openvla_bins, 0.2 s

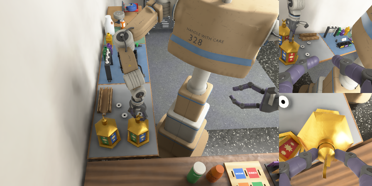R -9 136 1002, 0 64 77, 89 35 -30, 20, tips 0 -18 145, 0 19 146. L 381 1 728, -73 -22 65, 45 -87 21, 20, tips 0 18 146, 0 -18 146. Base. Camera 1074, 0 -64 -77

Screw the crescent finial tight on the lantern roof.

129 128 129 128 182 192 11 128 128 128 128 128 128 128 128 128 128 128 128 39 128 128 128 128 128 128 128 128 128
